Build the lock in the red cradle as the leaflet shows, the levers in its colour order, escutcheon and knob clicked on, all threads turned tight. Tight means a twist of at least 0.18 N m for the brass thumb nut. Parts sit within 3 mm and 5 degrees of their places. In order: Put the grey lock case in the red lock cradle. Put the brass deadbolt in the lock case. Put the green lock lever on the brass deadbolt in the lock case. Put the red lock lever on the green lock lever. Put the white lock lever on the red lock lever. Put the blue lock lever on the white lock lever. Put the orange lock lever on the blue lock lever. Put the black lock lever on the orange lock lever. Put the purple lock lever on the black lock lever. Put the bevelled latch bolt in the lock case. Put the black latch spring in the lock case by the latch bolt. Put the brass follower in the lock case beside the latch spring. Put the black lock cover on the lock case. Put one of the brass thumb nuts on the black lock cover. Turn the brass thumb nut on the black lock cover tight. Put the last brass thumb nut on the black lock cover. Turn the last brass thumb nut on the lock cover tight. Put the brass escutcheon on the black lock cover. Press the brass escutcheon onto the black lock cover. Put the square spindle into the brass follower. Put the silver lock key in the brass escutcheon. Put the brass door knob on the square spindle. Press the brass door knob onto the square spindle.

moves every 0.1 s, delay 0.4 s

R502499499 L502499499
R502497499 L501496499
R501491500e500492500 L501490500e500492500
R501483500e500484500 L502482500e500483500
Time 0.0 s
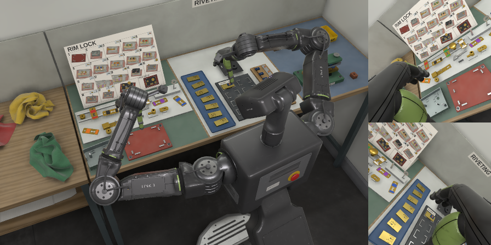C550 R531755532501600499453501588096t515488623i521606624m504606625r487607622l472604602e614723536 L447761481500600500547500412096t515512623i521394624m504394625r487393622l472396602e433753400

R501476499e499479500 L502476500e500479502
R502475499e499478500 L501475499e500480502
R502475499e500477500 L501475499e500478502
R502476500e500478500 L502476500e500477500
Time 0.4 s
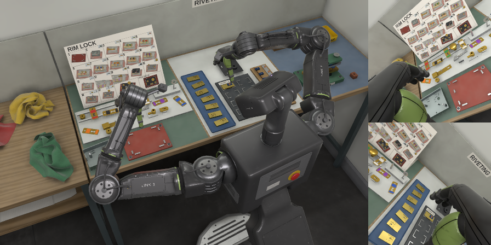C550 R531751532501600499453501588096t515488623i521606624m504606625r487607622l472604602e614720536 L447757482500600500547500412096t515512623i521394624m504394625r487393622l472396602e433749400

R501478500e500479500 L502478500e500479500
R501479499e500480500 L502479499e500480500
R502480499e500481500 L502480499e500481500
R502483499e500482501 L502482499e500482499
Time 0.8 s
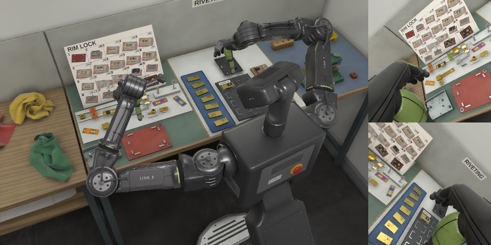C550 R531741532501600499453501588096t515488623i521606624m504606625r487607622l472604602e614710536 L447747482500600500547499412096t515512623i521394624m504394625r487393622l472396602e433740401

R502489499e501485502 L502488500e500484496
L501495500
L501499499
hold
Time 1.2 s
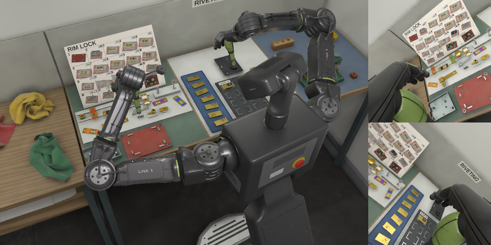C550 R531732532501600499453501588096t515488623i521606624m504606625r487607622l472604602e614701536 L447738481500600500547499412096t515512623i521394624m504394625r487393622l472396602e433731401

hold
hold
hold
Li501500500r500505501
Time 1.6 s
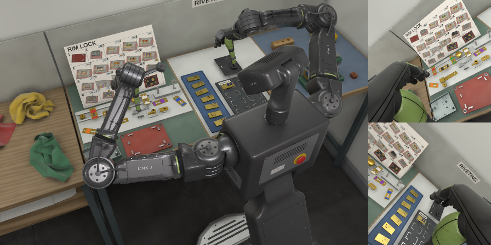C550 R531732532501600499453501588096t515488623i521606624m504606625r487607622l472604602e614699536 L447738482500600500547499412096t515512623i521394624m504394625r487393622l472396602e433729400

Lm501500500r500528499l501515506
Li502500500m502500500r501560478l505546502
Lr502560452l507564478
Lr503536447l506549454
Lr502509465l503521458
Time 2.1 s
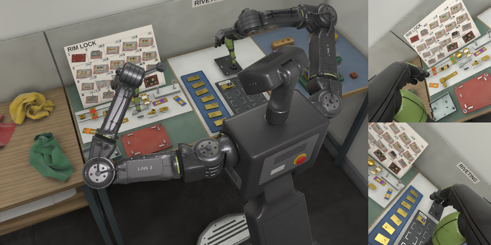C550 R531732532501600499453501588096t515488623i521606624m504606625r487607622l472604602e614699536 L447738482500600500547500412096t515512623i522394624m504394625r488396622l472396602e433729400

Li501500500l500502477
Ll500498494
R505501502 L498498501t500491501i500512501m500509500r500500499l501499496
R513507506 L488496505t500488501i500515501m500512500
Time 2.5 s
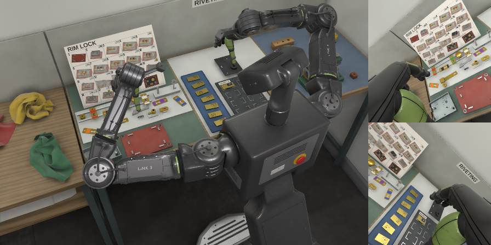C550 R531732532501600499453501588096t515488623i521606624m504606625r487607622l472604602e614699536 L447737481500600500547500412096t515512623i523394624m506394625r490460570l478463568e433729400

R523514512 L477494510499500500500t500486501i500514500m500512500
R534521517 L465495515498500499500t500488500i500511500m500512500
R540526520 L457496519497500499500t500487500i500512500m500512500
R542526521 L454497520497500499500t500487500i500513500m500512500
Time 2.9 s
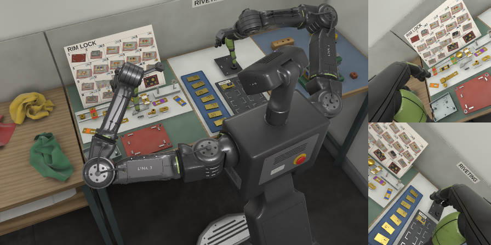C550 R533733533501600499453501588096t515488623i521606624m504606625r487607622l472604602e617701537 L444737482500600500547499412087t515505624i523405626m506401625r490460566l479461560e433729400

R544525519 L453500519498500499500t500488500i500512500m500512500
R545523517 L454507518498500499500t500489500i500512500m500512500
R546522515e548522477 L458517516497500499500t500491500i500505500m500512500
R546520513 L466529513497500499500t500491500i500505500m500505500
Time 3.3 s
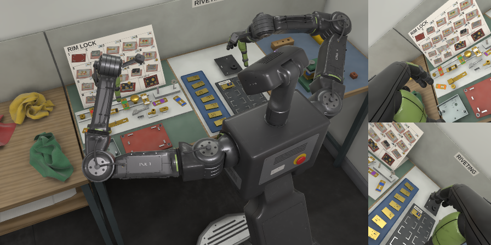C550 R547742541500600499453501588096t515488623i521606624m504606625r487607622l472604602e629708537 L428736489502600496547495412061t515492624i524418625m506414625r490460566l479461559e432729405

R548518512 L474540510497500499500t500497500i500503500m500505500e500510507
R549517510 L480546508497500500500t500497500m500503500e500511502
R551516509 L485549506497500500500t500497499m500503499e500512502
R552513507 L490549505498500499500t501483496i499508498m500508497r500500498l500500498
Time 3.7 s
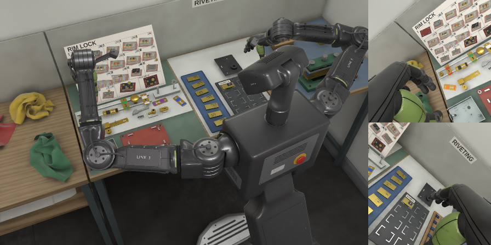C550 R568754550500600500453501588096t515488623i521606624m504606625r487607622l472604602e656722527 L407744496506599490547489412033t515478624i524430625m506429625r490460566l479461559e432731416

R552511504 L492550504498500499500t500496499i500503499m500503499r500500499l501500500
R552509502500501501500 L493550503497500499500t501487496i499507498m500507498r500500498l500500499
R552507501 L495551502497500498500t499508502i501496501m501496502r500500501l500500501
R553506499 L497551501497500498500
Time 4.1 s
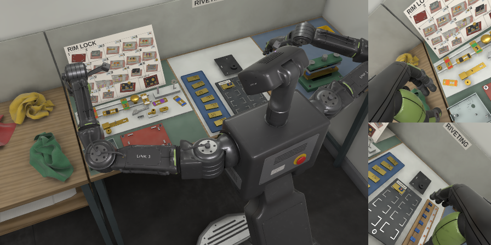C550 R591761555500600500453501588096t515488623i521606624m504606625r487607622l472604602e674731510 L400765499508599485546484413023t515472623i523434625m506433624r490460566l479461559e432736417

R553504498e511513459 L497551501497500499500
R552502496e509514460 L498551501498500499500t500504501
R548501495e505513467 L499550501498500499500i500499500
R539500495e503508474 L500551501
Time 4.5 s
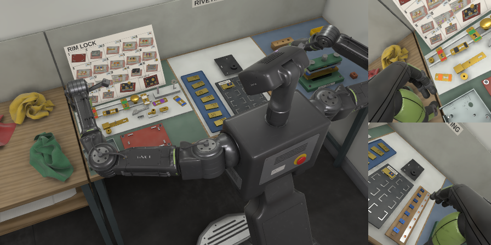C550 R614765556499600500454500589096t515488623i521606624m504606625r487607622l472604602e684737489 L397788500511598481545478414020t515470623i524435625m506434625r490460566l479461559e433744419

R526499496e501504485 L500547500
R513499498 L500537499
L500525499
L499510499
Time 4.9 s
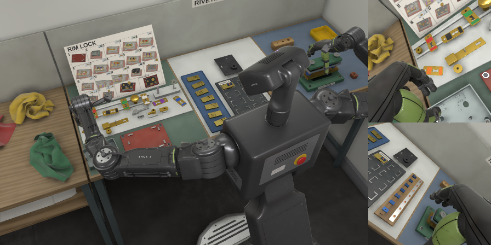C550 R633766555499600500454500589096t515488623i521606624m504606625r487607622l472604602e686742477 L397808500512597477545474414026t515474624i524433625m507432625r490460566l479461559e434750422

L500501499
hold
hold
L500499499
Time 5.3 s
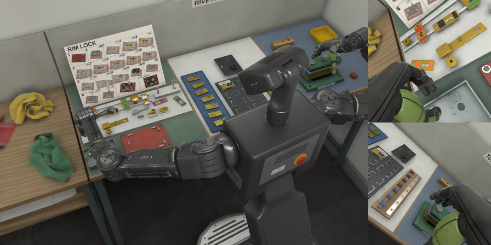C550 R637766555500600499454500589096t515488623i521606624m504606625r487607622l472604602e687743473 L397824500512597477545474414026t515474624i524433625m507432625r490460566l479461559e436756424

hold
R500498498
hold
hold
L500505500499500500500
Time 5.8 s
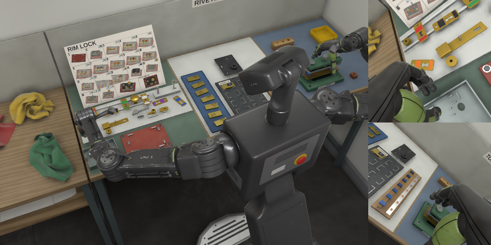C550 R637766555500600499454500589096t515488623i521606624m504606625r487607622l472604602e687743473 L397823500512597477545475414026t515474624i524433625m507432625r490460566l479461559e436756424

L499511501
L499514501499500501500
L499513500499500501500
L500512499
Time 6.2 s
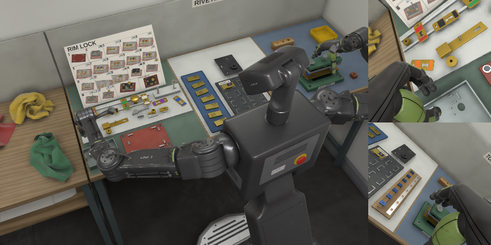C550 R637766554500600499454500589096t515488623i521606624m504606625r487607622l472604602e687743473 L397824500512597477545474414026t515474624i524433625m507432625r490460566l479461559e436757425

L500510498t500495500i500504500m500505500
L500505499
Lt500495500i500504500m500505500
Lt500496500i500504500m500505500
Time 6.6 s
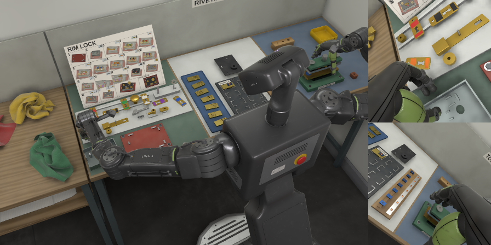C550 R637766554500600499454500589096t515488623i521606624m504606625r487607622l472604602e687743473 L396831501511596475545473415026t515474624i524433625m507432625r490460566l479461559e437759428

Lt500496500i500504500m500505500
Lt500496500i500504500m500506500
Lt500496500i500505500m500506500
Lt500496500i500505500m500506500
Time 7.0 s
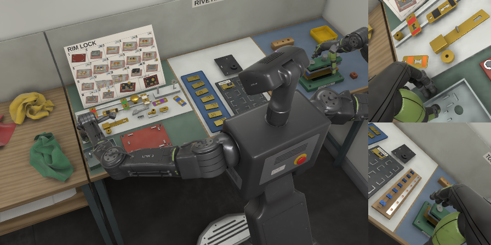C550 R637766554500600499454500589096t515488623i521606624m504606625r487607622l472604602e687743473 L396832501511596475545473415016t515468624i524437625m507438625r490460566l479461559e438760429

Lt500496500i500505500m500506500
Lt500496500i500505500m499501499
Li500505500
L501495498t502481492i498508496m499511494r500500499l500500499
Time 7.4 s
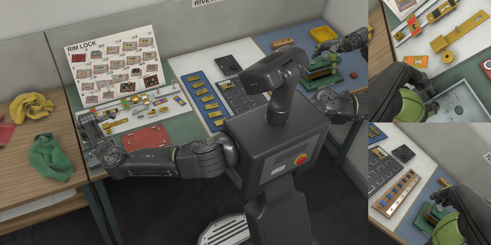C550 R637766554500600499454500589096t515488623i521606624m504606625r487607622l472604602e687743473 L396832501511596475545473415005t515464624i524443625m507445626r490460566l479461559e438760429

L501491498t505464480i495517491m498521489r500500497l501500497
L500488499t508453466i493524485m497526483
L500486499t508454467i495522487r500500497
L500485499t508453467i496522488m497526483r500500497l501500498
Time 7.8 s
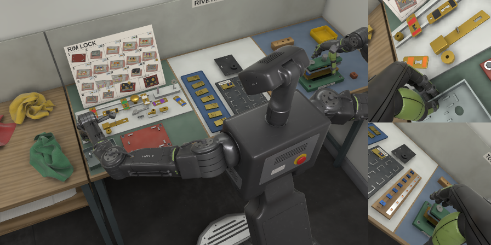C550 R637766554500600499454500589096t515488623i521606624m504606625r487607622l472604602e687743473 L396832501511596475545473415001t515462625i525446626m506445625r490460566l479461559e438760428

L500486499l501500498
L501489500r500500497l500500498
Lr500500497l500500498
L500497499499500499500
